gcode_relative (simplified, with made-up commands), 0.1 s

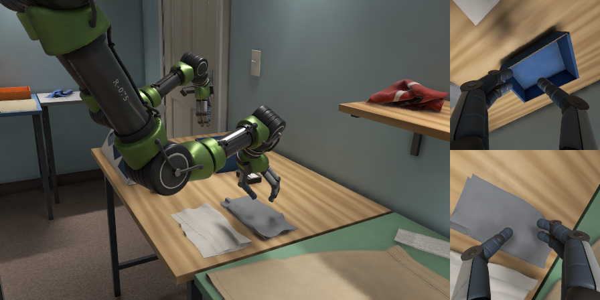R 616 -11 71, 35 -3 -94, 56 -80 23, 40, tips 0 -29 146, 12 28 147, -12 28 147. L 658 436 186, 14 0 -99, 65 75 9, 40, tips 0 29 146, 12 -28 147, -12 -28 147. Base. Camera 22 -824 537, 47 82 -32, 87 -49 3

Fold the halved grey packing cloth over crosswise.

T1 G91 G1 X-1.4 Y0.9 Z-1.4 A0.6 B2.0 C-3.6 S39.5
T2 G91 G1 X0.0 Y0.0 Z0.0 A0.0 B0.0 C0.0 S39.5
